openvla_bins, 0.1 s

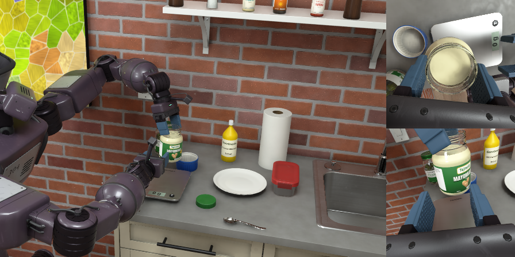R -123 98 1539, 31 -34 89, 95 16 -27, 54. L -83 0 1625, 24 95 19, -54 30 -78, 65. Camera 832, 4 -92 -39

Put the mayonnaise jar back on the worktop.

126 130 120 127 130 130 198 134 121 138 129 115 123 150
